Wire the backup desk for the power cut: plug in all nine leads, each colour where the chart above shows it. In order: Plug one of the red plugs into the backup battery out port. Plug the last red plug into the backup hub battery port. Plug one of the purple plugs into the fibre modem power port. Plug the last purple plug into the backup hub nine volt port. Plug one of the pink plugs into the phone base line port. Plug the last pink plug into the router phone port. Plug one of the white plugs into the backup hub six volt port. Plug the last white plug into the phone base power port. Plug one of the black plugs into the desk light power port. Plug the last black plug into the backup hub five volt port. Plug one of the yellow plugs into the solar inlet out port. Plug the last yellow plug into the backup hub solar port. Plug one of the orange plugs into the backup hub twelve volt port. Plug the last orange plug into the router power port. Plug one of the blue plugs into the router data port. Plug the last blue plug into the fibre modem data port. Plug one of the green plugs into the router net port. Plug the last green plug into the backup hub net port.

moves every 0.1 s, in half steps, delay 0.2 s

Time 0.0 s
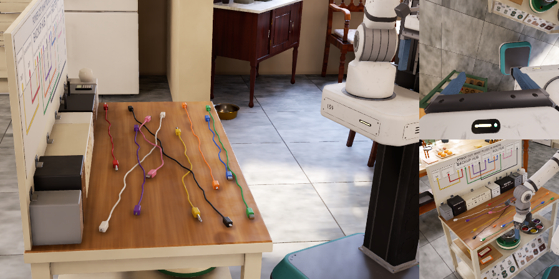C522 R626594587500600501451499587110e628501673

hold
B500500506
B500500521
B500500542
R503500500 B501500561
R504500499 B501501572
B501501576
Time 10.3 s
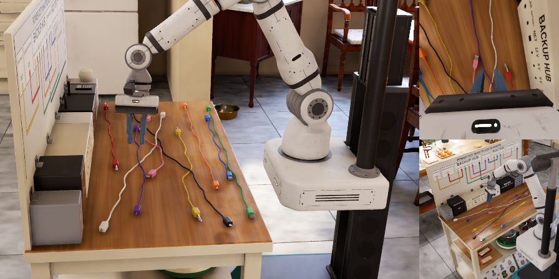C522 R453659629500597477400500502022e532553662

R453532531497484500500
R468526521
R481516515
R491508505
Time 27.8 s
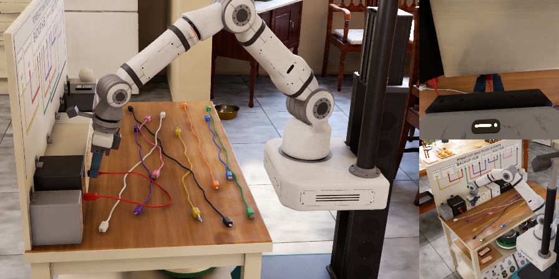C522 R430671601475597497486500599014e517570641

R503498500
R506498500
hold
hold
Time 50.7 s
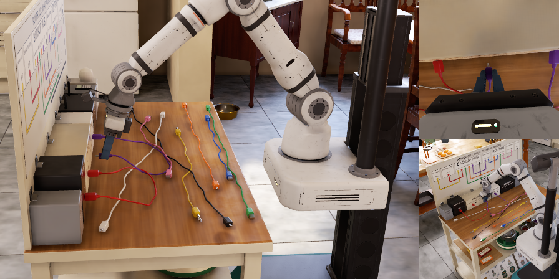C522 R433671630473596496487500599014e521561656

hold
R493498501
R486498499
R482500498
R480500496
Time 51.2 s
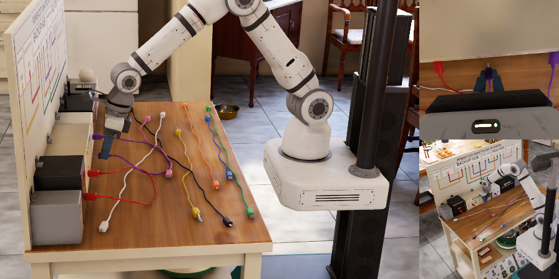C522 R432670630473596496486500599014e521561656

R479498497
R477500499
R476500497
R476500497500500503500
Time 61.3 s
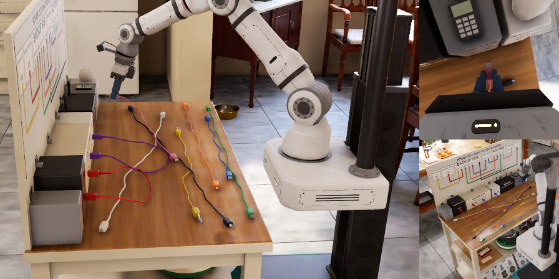C522 R422665745472596501503500600014e514571707

R490522504501488501500
R497510503501494501500
R499502501
hold
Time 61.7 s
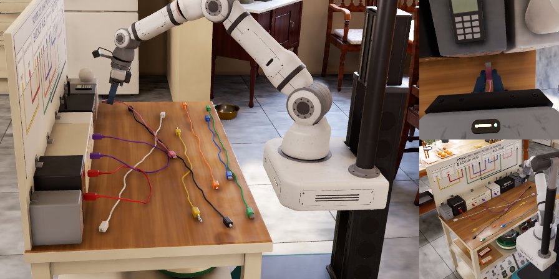C522 R418671746473596496487500599014e510577710

hold
hold
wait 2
R493500498
R483500496
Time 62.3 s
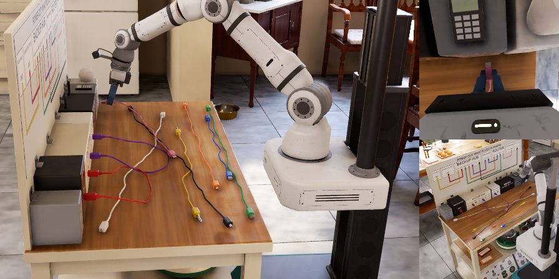C522 R418671746472596496486500599014e510577710

R479500495
R479500495
R478500496499500501500
R475500496
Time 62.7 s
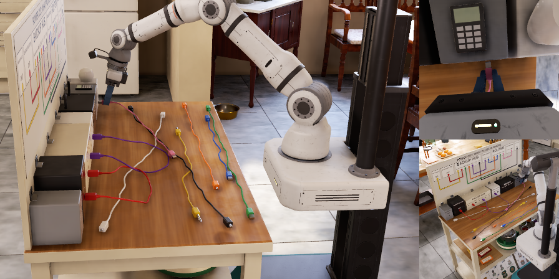C522 R415671746472596496486500599014e508579710

R473500494
R476500494
R479500495
R486500496500500503500
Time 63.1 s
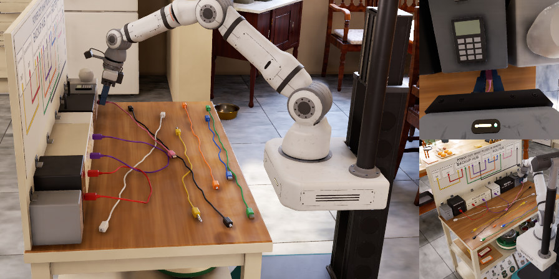C522 R411671745473596496487500599014e506582710

R490500498
R496500498
R501500499
R504500499
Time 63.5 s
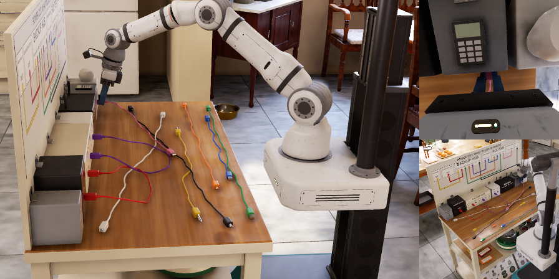C522 R411671745474596496487500599014e505583710

hold
hold
R504500499500500500510
R504500499500500500508
hold
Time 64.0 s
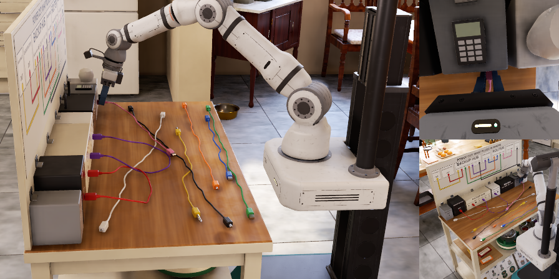C522 R411671745472596496487500599014e506581710

hold
R501498501
R504486502
R508472500500498500500
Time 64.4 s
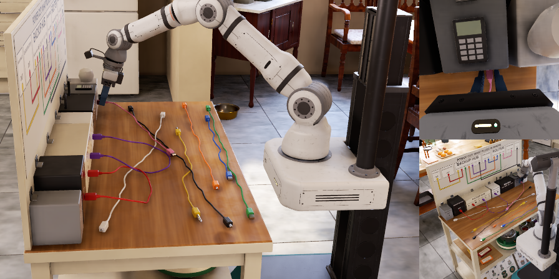C522 R412671745472596496487500599022e506581710

R510470496500494500500
R510476491499490499500
R518476478499480499500
R529474463500470500500
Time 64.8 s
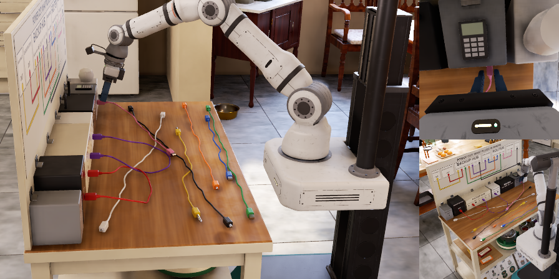C522 R413666745472596496485500599022e508579709

R538476450500464500500
R543486443501462499500
R546494440501460499500
R546496440500460500500
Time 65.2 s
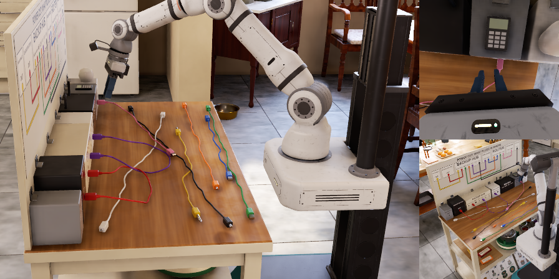C522 R419662738474596490466500594022e513573706

R546498440499460499500
R546500440500462497500
R547500439501462499500
R547500439500460500500
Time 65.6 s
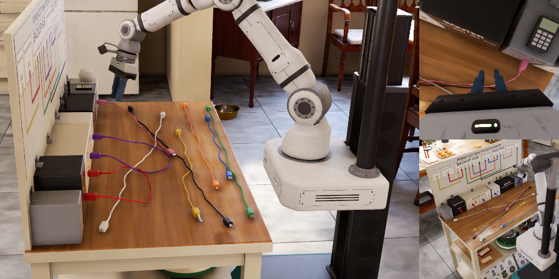C522 R428661725478596484440500580022e519565701

R547500439499460499500
R546500440499460499500
R546498440500460500500
R546498440501462499500
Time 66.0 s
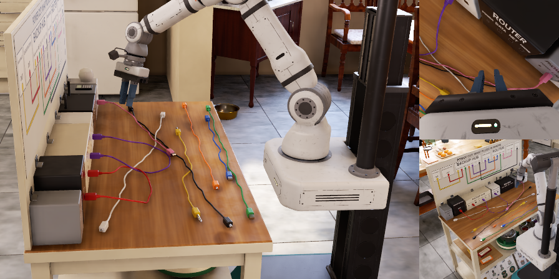C522 R438661712484596478420500560022e524560696

R546500440501462499500
R546500440500460500500
R546500440500460500500
R547500439499462499500
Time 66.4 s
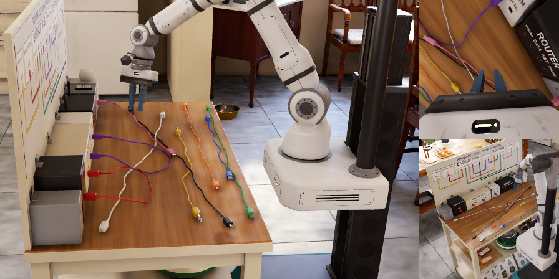C522 R448661699491596475406500535022e529556691

R547500439500462497500
R546498440501460499500
R546498440500460500500
R546500440500460500500
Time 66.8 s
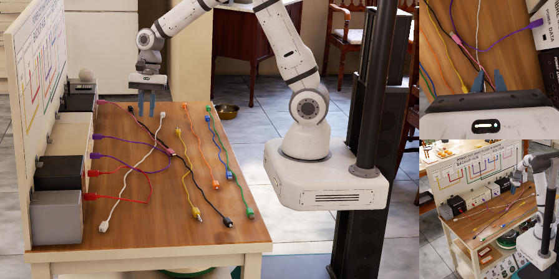C522 R457661687498596474400500507022e534552685

R547506442500462500500
R544514441500462500500
R543528446500464500500
R538538450500468500500
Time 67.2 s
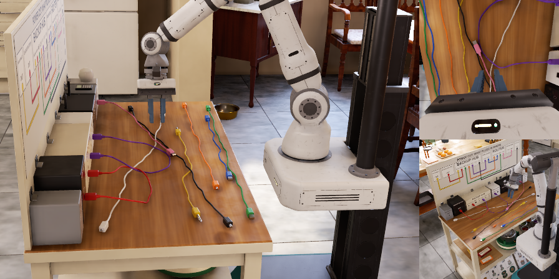C522 R467661674506597475402500478022e538550680

R530536462500476500500
R520526477499484499500
R509512489
hold
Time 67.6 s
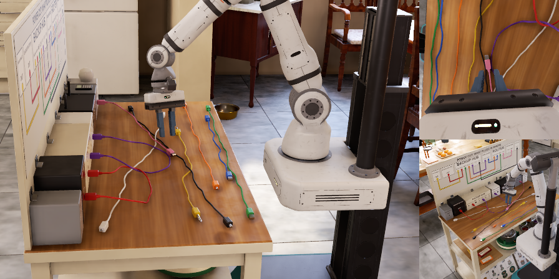C522 R475668664511597477410500456022e538550676

R501500499
R500500500
R500502500
R503510495500498500500
R506520489
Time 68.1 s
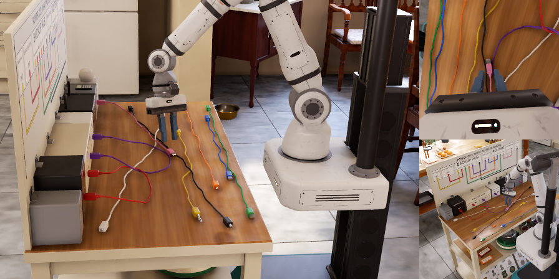C522 R476670662512597477412500453022e537550675

R506530489501498501500
R503532492
R502528496500498500500
R500520503
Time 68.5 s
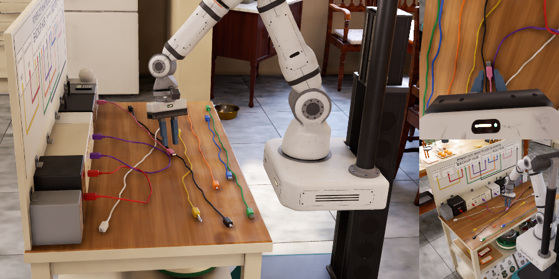C522 R477674661512597478412500452022e535551674

R497512505
R497508505
hold
hold
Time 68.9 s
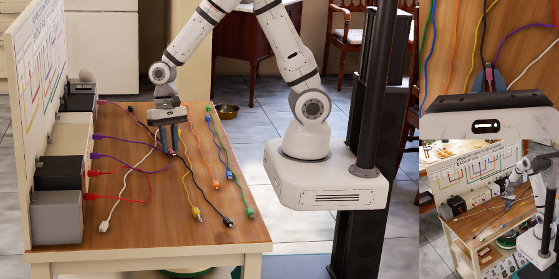C522 R477678661513597478413500451022e532553674

R500498500500500500478
hold
hold
hold
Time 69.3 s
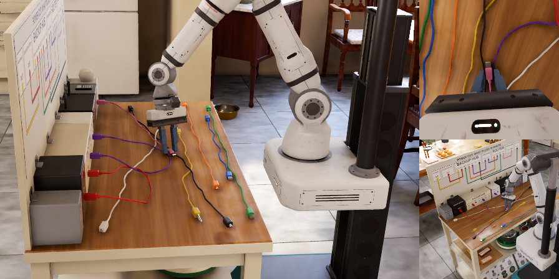C522 R477679661513597478413500451022e531553675

hold
hold
R501492501500502500500
R498484504500504500500
R491474511500512500500
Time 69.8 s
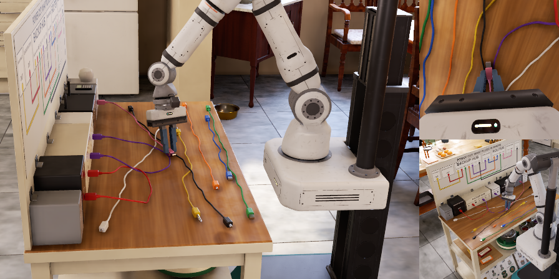C522 R477679661513597478413500452014e531553675

R482470519500520500500
R473466527500530500500
R468468534500536500500
R465470536500538500500
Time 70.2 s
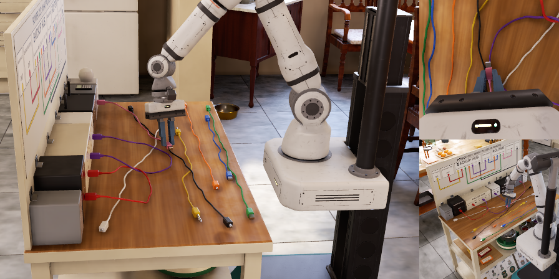C522 R474673664510597476408500461014e534551676

R464470538500540500500
R464474538500540500500
R463480539500540500500
R462490542500540500500
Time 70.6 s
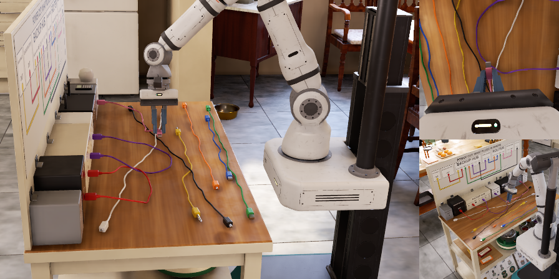C522 R467667671503597474401500489014e536551679

R462494542500540500500
R461498543500538500500
R461498543501538501500
R461498543500540503500
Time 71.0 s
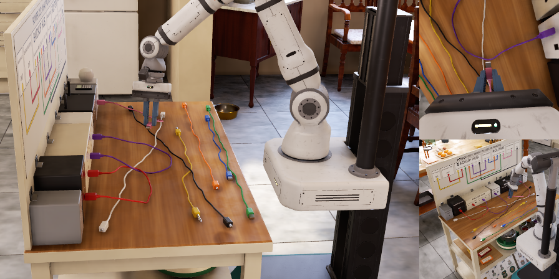C522 R459665680496597474402501518014e535551682

R461498543499540501500
R459500545500540500500
R461500543500540500500
R461498543501540501500
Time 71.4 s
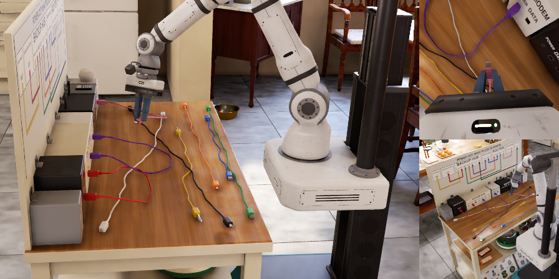C522 R450664689488596476411500546014e532553686

R461498543501538501500
R461498543500538500500
R461498543500540500500
R461498543500540500500
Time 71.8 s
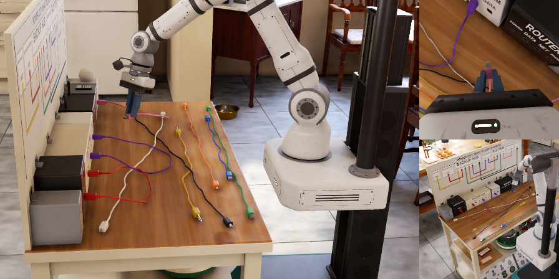C522 R442664699482597481428500569014e528556689

R461500543500540500500
R461500546501540501500
R461498543501540501500
R462500542500538503500
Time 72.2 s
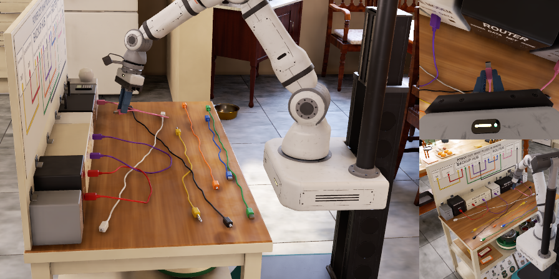C522 R434664708478597487451501587014e524559692

R463506539499536501500
R467516535500530500500
R472526525500522500500
R482526516501514501500
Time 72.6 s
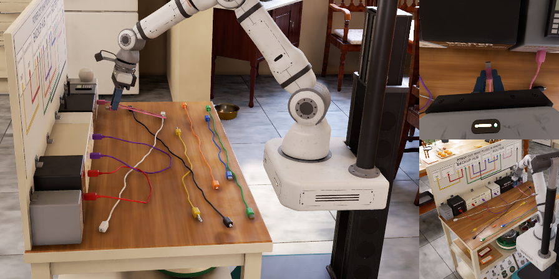C522 R426665717474596493477500597014e519563695

R490520509501508501500
R496510504
hold
hold
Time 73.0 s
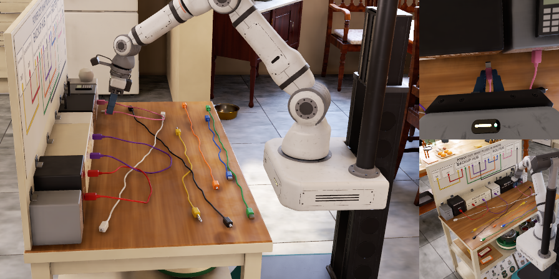C522 R422670720473596496486500599014e515567696

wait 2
R493498498499502499500
R483498496
R478498496
R478500496
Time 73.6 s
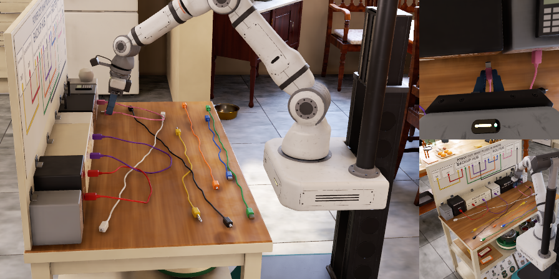C522 R422670720474596496486500599014e514568696

R476500497
R475500496
R473500494
R475500496
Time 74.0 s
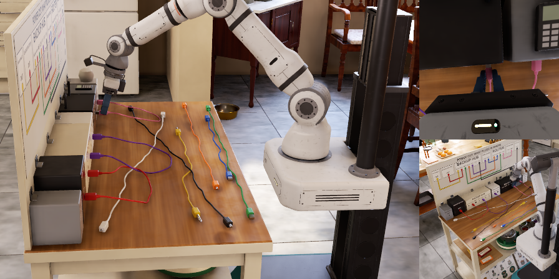C522 R417670719474597496487500599014e511571696

R478500496
hold
R490502498
R496502498
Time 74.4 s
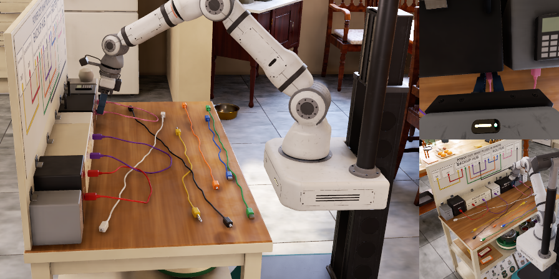C522 R415670719476597496487501599014e508573696

R501502499
R504500499
hold
hold
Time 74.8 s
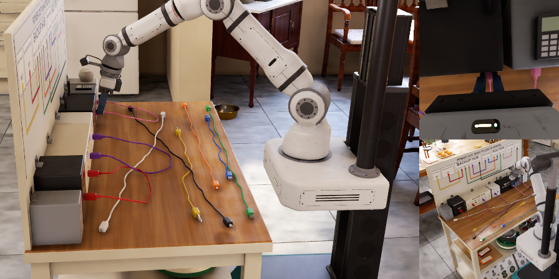C522 R415670719474597496487500599014e509572696

R504500499500500500510
R504500499500500500508
hold
hold
R501496501
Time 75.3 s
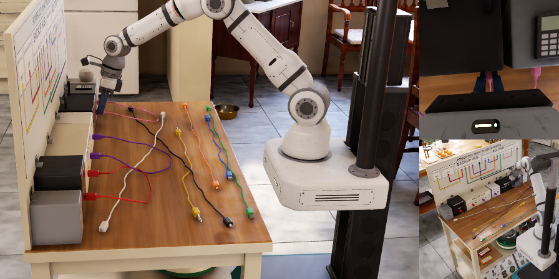C522 R415670719474596497487500599016e510572696

R504484502
R508472500
R509470495500498500500
R508476482500494500503
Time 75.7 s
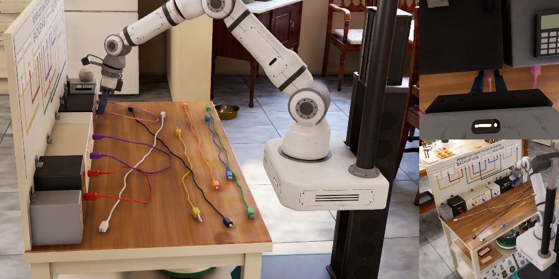C522 R416669719474596496487500599022e511571696

R514480458500488500500
R521478433501484499500
R525482411503480500500
R524490398503478500500
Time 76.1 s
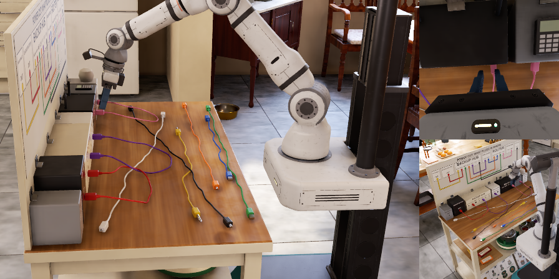C522 R418663715474596495483500598025e514567694

R521496392503478500500
R519498392501478501500
R519500392501478501500
R520500393501476499500
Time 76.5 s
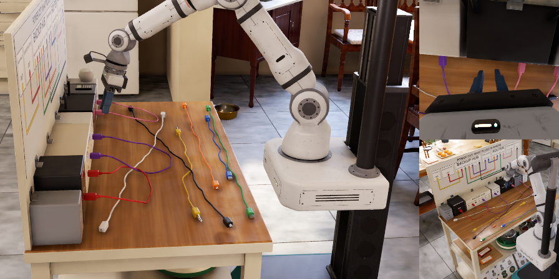C522 R422661695474596494468498595025e519561685

R519500392501476499500
R519500392501478501500
R520500391501478501500
R520498391501478501500
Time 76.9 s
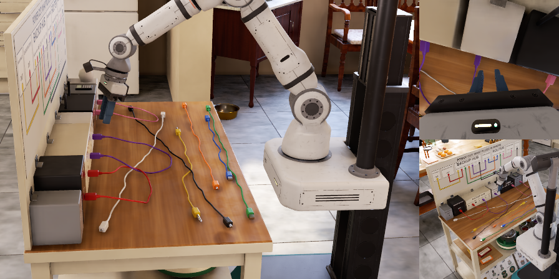C522 R426661672476597491452496588025e522559676

R517498390501478501500
R519500392501478501500
R519500392501476501500
R519500392501476501500
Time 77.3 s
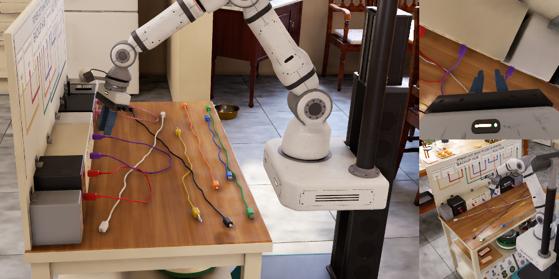C522 R430661649476596489439494579025e524558667

R519500392501478501500
R519498392501478501500
R519498392501478501500
R519500392500478503500
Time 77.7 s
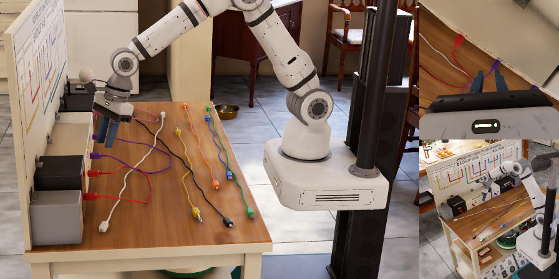C522 R434661626477596487427492568025e525559658

R519500392500476503500
R517500390500476503500
R520500391501478501500
R520500391501478501500
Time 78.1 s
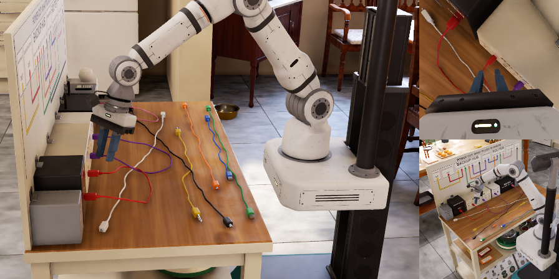C522 R438661603478596484417490554025e525561648

R519498392500478503500
R519500392500478503500
R518506395500478503500
R517514402499478501500
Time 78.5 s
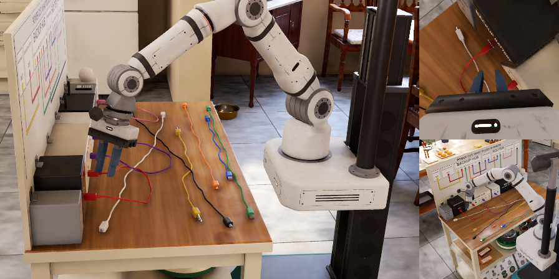C522 R441661580479596481409488540025e524566638

R514526414499482501500
R514536429500486500500
R511534450501490501500
R504524469499494501500
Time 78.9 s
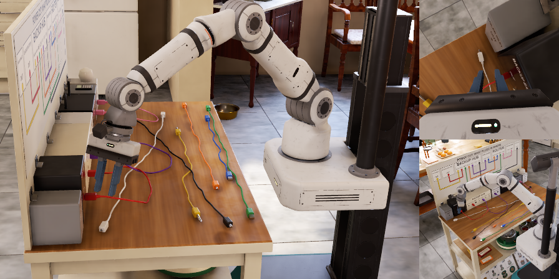C522 R445664559481596479404487526025e522574627

R504510486
hold
hold
hold
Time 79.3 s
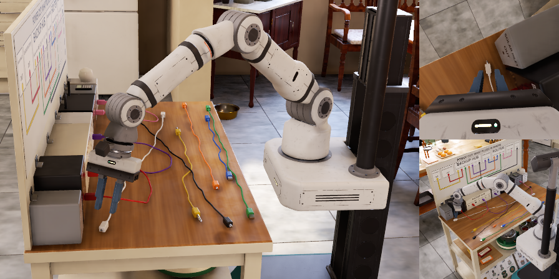C522 R446669551482596478403486521025e521579622

hold
R497514500501494501500
R496528498501490501500
R495540497500488503500
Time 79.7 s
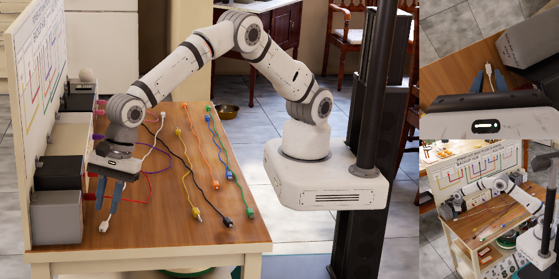C522 R446669551482596477403486521025e521579622

R496540498500490503500
R499532499
R500522497500498500495
R506508500499500493500
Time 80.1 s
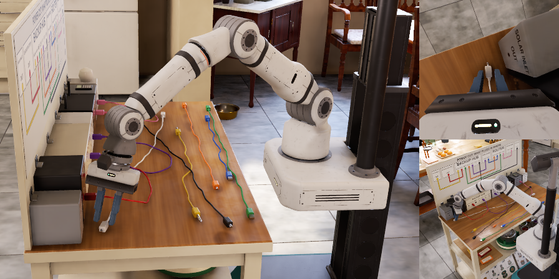C522 R445678551482596477402485513025e519582621

R513504502498500483500
R514504504497500479500
R514504504498500480500
R510500502499500487500
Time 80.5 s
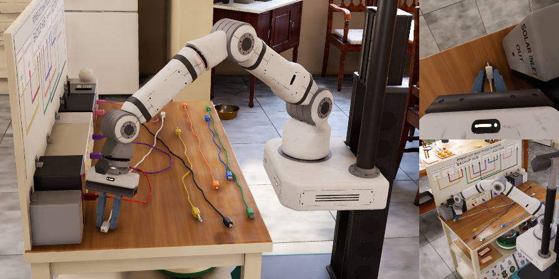C522 R447680551489596476401492513020e517584620

hold
hold
hold
R500500500500500500480
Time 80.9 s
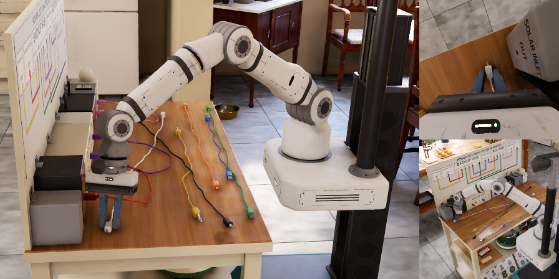C522 R448680551497597475401500513020e516586621

hold
hold
hold
hold
hold
